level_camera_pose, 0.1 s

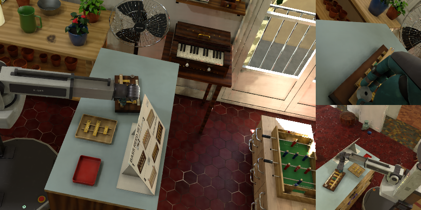R 10 1508 1293, 0 100 0, -31 0 95, 20, tips 15 30 122, 24 65 123, 6 65 123, -8 29 64, -17 31 57. Base. Camera 1584, 11 75 65, 99 -14 0
R502877573500600500469500595020t500500500i500500500m500500500r500500500l500500500 B500500500

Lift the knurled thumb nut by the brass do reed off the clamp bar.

R503876573500600500470500595005t500514494i498493498m500491496r499500499l501500501
